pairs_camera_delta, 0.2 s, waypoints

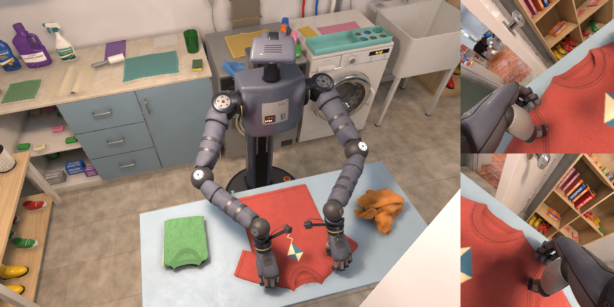R 157 467 1204, 6 66 75, 22 72 -65, 40, tips 15 19 124, 21 74 126, 4 75 126, -12 72 122, -27 74 109. L 398 417 1229, 6 66 75, -22 -73 65, 40, tips 15 -19 125, 21 -74 125, 4 -74 125, -12 -72 122, -28 -74 109. Base. Camera 1237, -6 -66 -75

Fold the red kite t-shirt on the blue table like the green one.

R: position x=+0 y=+3 z=+3 rotation rx=+0.4 ry=-0.1 rz=+0.1 grip=-23 thumb thumb_x=+1 thumb_y=+16 thumb_z=-3 index index_x=+0 index_y=-9 index_z=-2 middle middle_x=+0 middle_y=-6 middle_z=-1 ring ring_x=+0 ring_y=-4 ring_z=+0 little little_x=+0 little_y=-4 little_z=+0 | L: position x=+0 y=+2 z=+2 rotation rx=+0.1 ry=+0.0 rz=+0.0 grip=-20 thumb thumb_x=+1 thumb_y=-14 thumb_z=-3 index index_x=+0 index_y=+8 index_z=-1 middle middle_x=+0 middle_y=+5 middle_z=-1 ring ring_x=+0 ring_y=+4 ring_z=+0 little little_x=+0 little_y=+4 little_z=+0
